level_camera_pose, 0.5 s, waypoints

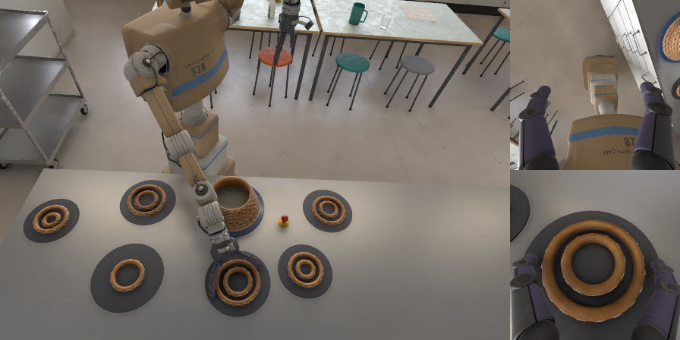R 17 978 341, 39 67 -63, -85 0 -53, 126, tips 0 -88 138, 0 87 139. L 153 581 1049, 1 100 -1, -47 0 -88, 126, tips 0 75 146, 0 -74 147. Base. Camera 994, 6 77 63, 100 -8 0
R504744335539567437415500447126t500500500i500500500 L538645512501600499453500412126t500500500i500500500 B500500500

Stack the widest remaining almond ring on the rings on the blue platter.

R504745335539567437415500447119t500519509i500475510
